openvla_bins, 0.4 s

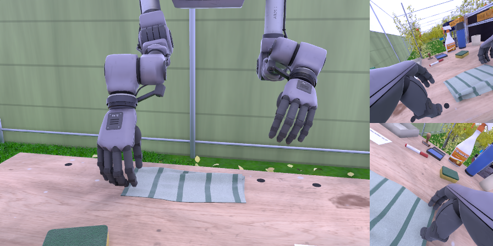R -110 106 764, 16 89 43, -16 45 -88, 51, tips 15 13 124, 23 80 125, 5 80 125, -14 80 122, -34 78 110. L 202 22 790, -38 92 9, 15 -4 99, 50, tips 15 -14 124, 23 -80 125, 5 -79 125, -14 -80 122, -35 -79 110. Base. Camera 359, -1 -96 -29

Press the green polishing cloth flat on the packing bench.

130 136 116 129 126 136 71 128 135 128 128 122 128 128 122 128 128 122 128 129 122 128 128 128 128 128 128 128 134 128 128 128 128 128 128 128 128 128 128 128 128 128 128 128 128 128 128
